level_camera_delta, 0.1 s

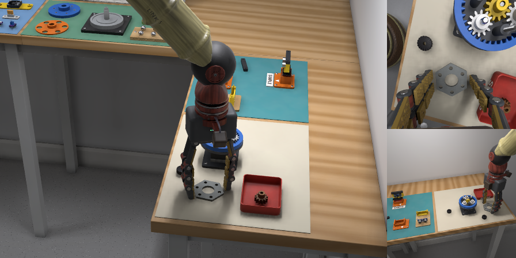R 46 827 1039, 0 100 1, 98 0 21, 67. Camera 849, 1 56 83, 100 -2 0

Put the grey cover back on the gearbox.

R500502500500500500483
